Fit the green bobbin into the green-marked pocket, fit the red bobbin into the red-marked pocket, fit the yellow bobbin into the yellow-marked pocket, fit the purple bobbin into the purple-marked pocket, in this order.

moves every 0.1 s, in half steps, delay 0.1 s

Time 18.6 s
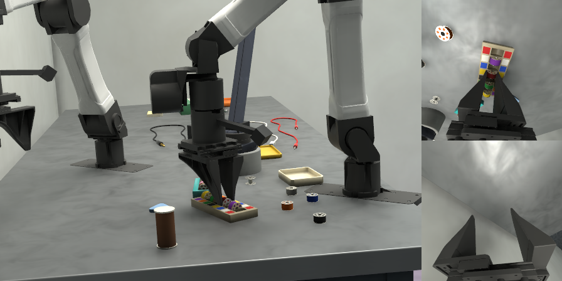C511 R405562554501600500583499444075 L497585531497600501413498451020

L503512493498500497495
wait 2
L503496493499500496500
L501478494
L501462497501504497500
L500448500504506502500
L506450498514512507500
L517458493525516512500
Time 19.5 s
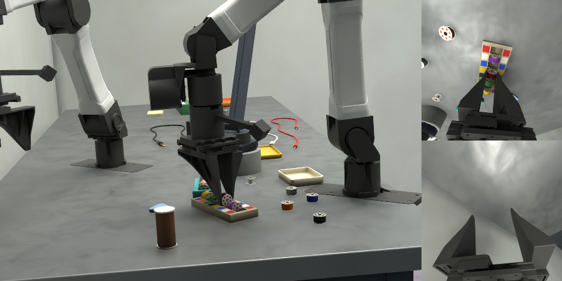C511 R405562554501600500583499444075 L497582531498600501412498452020

L529466468530514516500
L536476445529510519500
L529488440520506516500
L523502448511502512500
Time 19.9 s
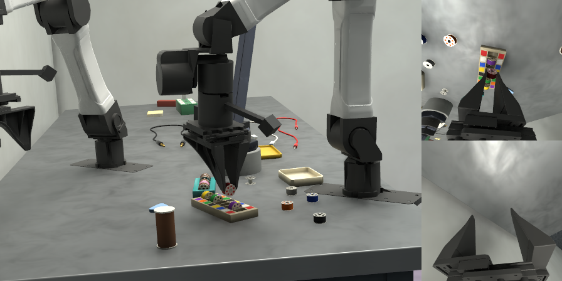C511 R405562554501600500583499444075 L500577523489599511413496451020

L513520472505502504500
L506534491504500499500
L500536507503500498500
L497534517505500497500
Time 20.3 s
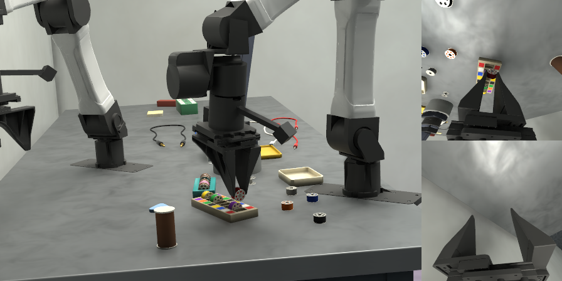C511 R405562554501600500583499444075 L502579520488599512413496451020

L498530518
L498522516505500497500
hold
hold
